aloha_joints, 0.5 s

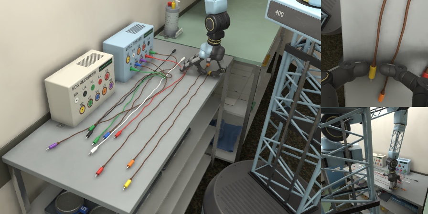R joints 76 66 -1 128 11 -20 -38, 137 -420 6, -5 -11 -99, 65 -76 5, 16, tips 0 -21 158, 30 125 156, 0 18 160, -30 123 158. Torso joints 756. Base. Camera 1052 678 790, -42 -70 -57, -87 49 4
[1.328, 1.156, -0.010, 2.241, 0.200, -0.356, -0.658, 0.10, 0.000, -0.021, 0.158, 0.030, 0.125, 0.156, 0.000, 0.018, 0.160, -0.030, 0.123, 0.158, 0.756, 0.000, 0.000, 0.000]

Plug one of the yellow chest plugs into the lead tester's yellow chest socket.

[1.329, 1.172, -0.009, 2.230, 0.197, -0.363, -0.656, 0.07, 0.000, -0.017, 0.158, 0.030, 0.125, 0.156, 0.000, 0.014, 0.160, -0.030, 0.124, 0.157, 0.756, 0.000, 0.000, 0.000]
